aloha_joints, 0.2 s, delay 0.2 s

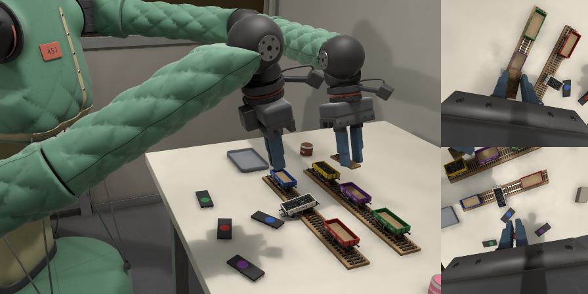R joints 59 52 -42 105 -107 102 11, 806 -355 151, 21 12 -97, 49 -87 0, 6. L joints 88 7 -86 68 81 -75 18, 943 -193 96, 21 -22 -95, -69 -72 1, 26. Torso joints 558. Camera 871 -1019 471, -22 88 -41, 97 25 1
[1.527, 0.124, -1.503, 1.185, 1.420, -1.309, 0.307, 0.24, 1.037, 0.900, -0.733, 1.826, -1.873, 1.786, 0.194, 0.06, 0.558]

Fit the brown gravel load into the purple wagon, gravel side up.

[1.505, 0.025, -1.475, 0.934, 1.474, -1.257, -0.048, 0.20, 1.039, 0.900, -0.732, 1.828, -1.872, 1.788, 0.196, 0.07, 0.557]
